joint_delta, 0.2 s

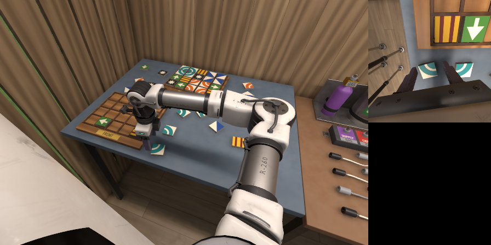R joints -1 92 -94 106 -90 86 -8, 530 395 53, 1 1 -100, 90 43 1, 64. Torso joints 630. Base. Head 34 46. Camera 237 44 603, 58 39 -72, 55 -83 0

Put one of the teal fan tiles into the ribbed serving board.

R535491483534485489479500
